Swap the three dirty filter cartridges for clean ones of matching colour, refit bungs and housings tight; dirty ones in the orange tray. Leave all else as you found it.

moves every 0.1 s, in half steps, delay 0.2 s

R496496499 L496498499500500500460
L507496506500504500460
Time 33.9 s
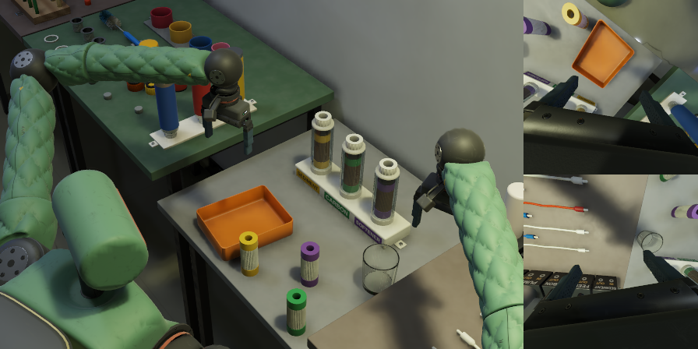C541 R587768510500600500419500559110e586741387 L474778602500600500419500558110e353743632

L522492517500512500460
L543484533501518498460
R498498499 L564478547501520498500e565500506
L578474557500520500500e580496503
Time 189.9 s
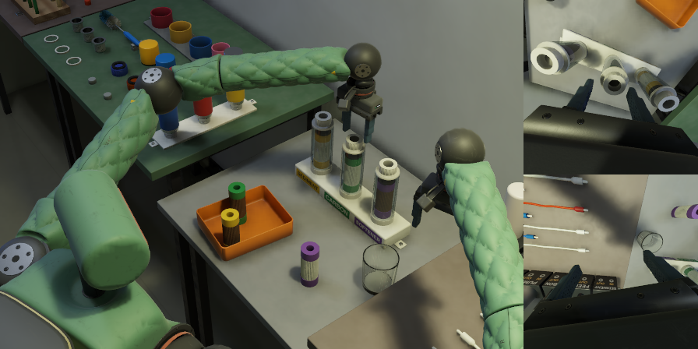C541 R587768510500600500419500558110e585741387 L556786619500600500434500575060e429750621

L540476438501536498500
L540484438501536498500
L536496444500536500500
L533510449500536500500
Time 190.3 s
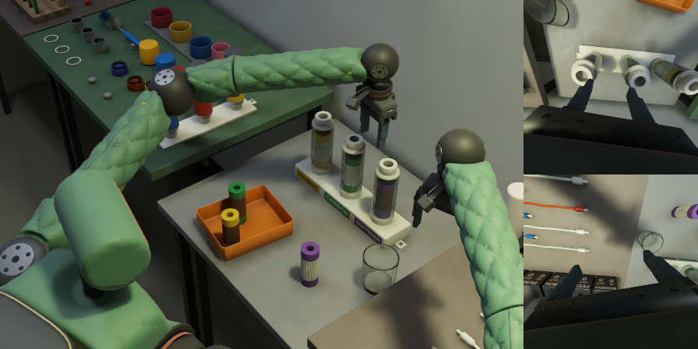C541 R587768510500600500419500558110e585741387 L565780607500600500456500590060e438748615

L526528459500536500500
L516544471500536500500
L507550483501532498500
L500544494501524498500
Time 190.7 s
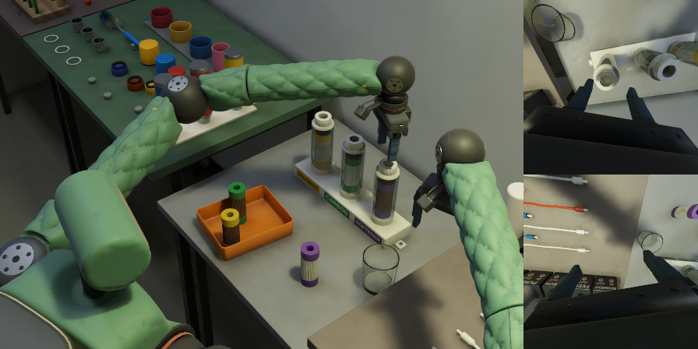C541 R587768510500600500419500558110e585741387 L572784597500600500481500598060e446750611

L496536499500514500500
L499524498
L499514498
hold
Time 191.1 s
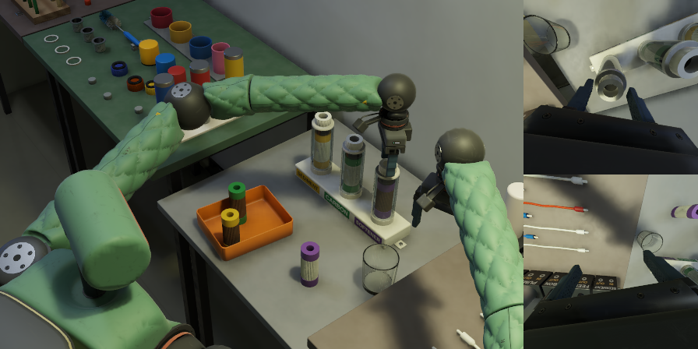C541 R587768510500600500419500558110e585741387 L572794596500600500497500600060e447755612

hold
hold
L496496499500500500470
hold
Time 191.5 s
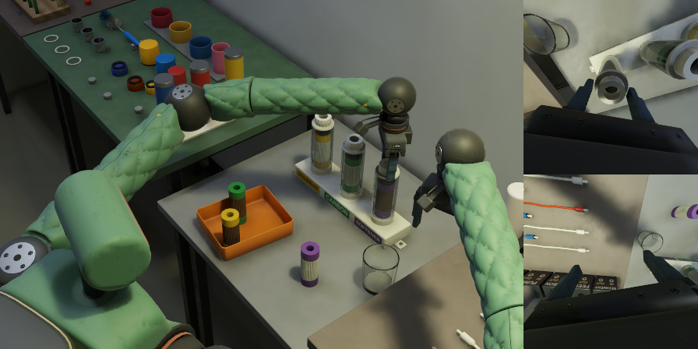C541 R587768510500600500419500558110e585741387 L573795596500600500496500600060e448756612

hold
hold
hold
hold
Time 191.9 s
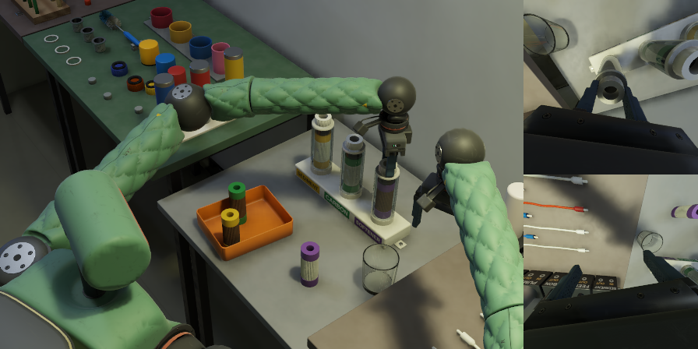C541 R587768510500600500419500558110e585741387 L573795596500600500496500600043e447756612

L497496497500476500500e513500489
L497496497501432498500
L497496497501396498500
L496496499500382500500
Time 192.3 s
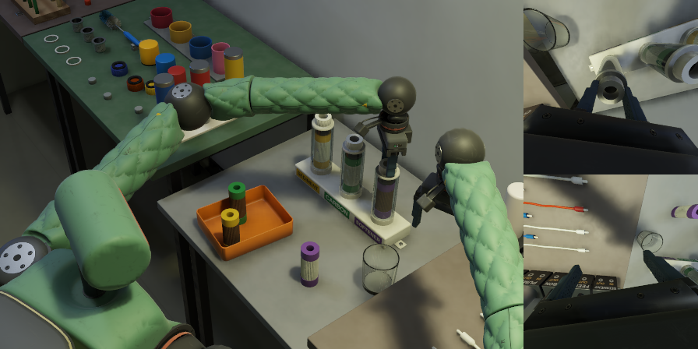C541 R587768510500600500419500558110e585741387 L573795596500600500485500599043e447756612

L497496497500382500500
L497496497501386498500e514488487
L497496497500386500500
L497496497500386500500
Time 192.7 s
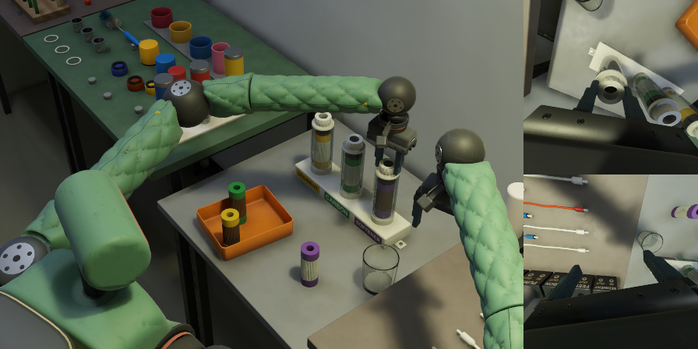C541 R587768510500600500419500558110e585741387 L573795596500600500417500556042e447753611

L496496499500388500500
L497496497500384500500
L497496497500386500500e513486485
L497496497500388500500
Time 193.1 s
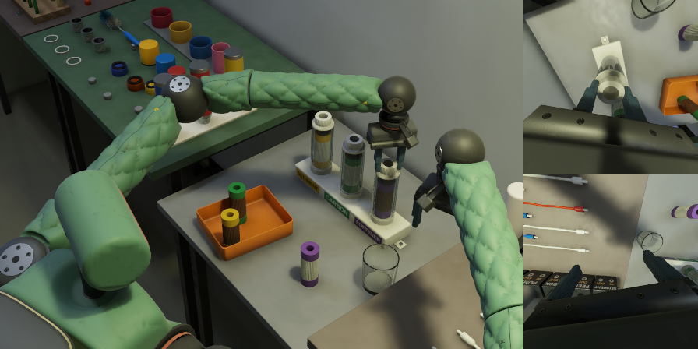C541 R587768510500600500419500558110e585741387 L573795596500600500403500475042e446749610

L497496497500386500500
L496496499500386500500
L496496499500384500500
L497496497500384500500e516480480
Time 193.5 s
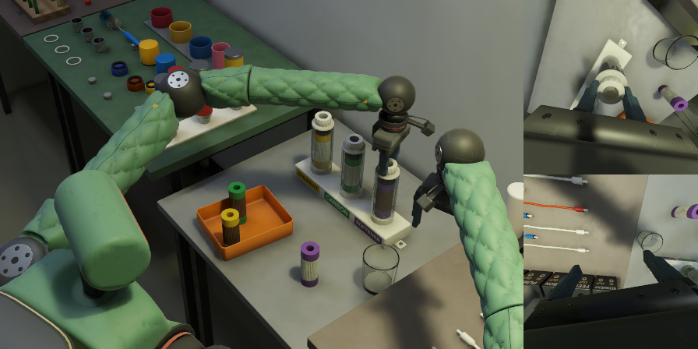C541 R587768510500600500419500558110e585741387 L573795596500600500443500418042e446744609

L497496497500384500500
L497496497499388502500
L497496497499384502500
L497496497499384502500
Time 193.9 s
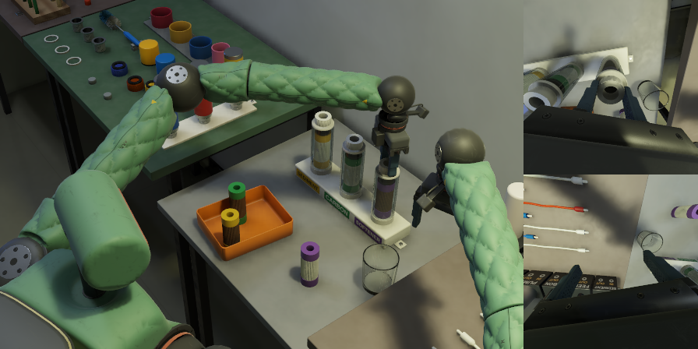C541 R587768510500600500419500558110e585741387 L573795596501600500533500406042e445738607

L497496497499384502500
L497496497499386502500e518482474
L497496497499386502500
L497496497500386500500
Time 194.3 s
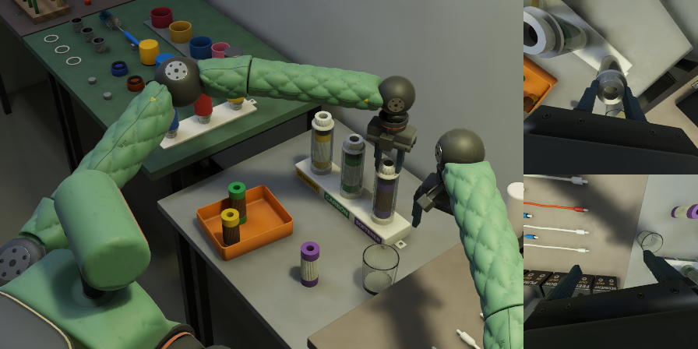C541 R587768510500600500419500558110e585741387 L573795596501600500592500461042e445733604

L497496497500386500500
L497496497500388500500e521480469
L497496497500388500500
L497496497500388500500
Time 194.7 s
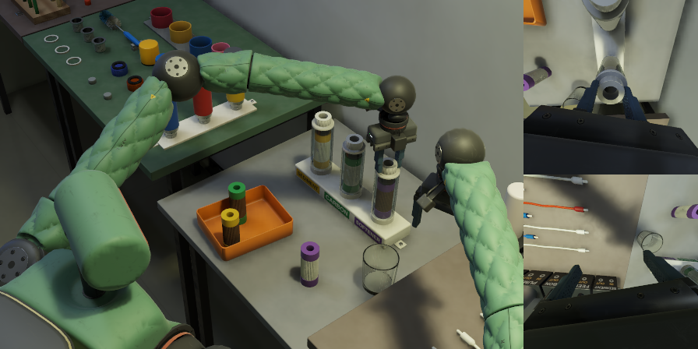C541 R587768510500600500419500558110e585741387 L573794596500600500590500543042e445726599

L497496497500410500500
L497496497500454500500
hold
hold
